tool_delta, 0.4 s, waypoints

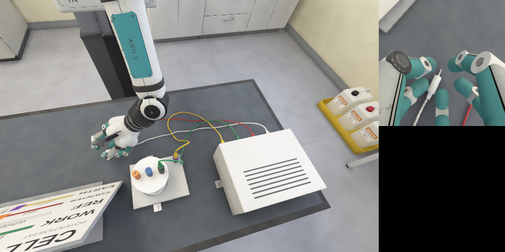R -239 541 228, -68 70 -21, -8 22 97, 33, tips 0 -25 147, 24 -8 147, 15 20 147, -14 20 146, -24 -8 147. Base. Camera 1444, 6 86 51, 100 -6 0

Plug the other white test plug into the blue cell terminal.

R490513515502500499501t500500500i500500500m500500500r500500500l500500499 B500500500
